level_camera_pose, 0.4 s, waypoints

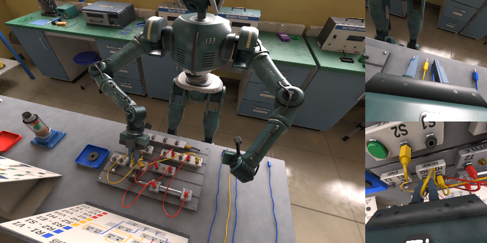R -200 646 360, -13 86 -48, 96 0 -27, 12. L 236 660 411, 16 65 74, 98 2 -22, 36. Base. Camera 710, 1 74 67, 100 -1 0
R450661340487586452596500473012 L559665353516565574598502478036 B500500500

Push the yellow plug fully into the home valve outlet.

R450661340486586452596500473000
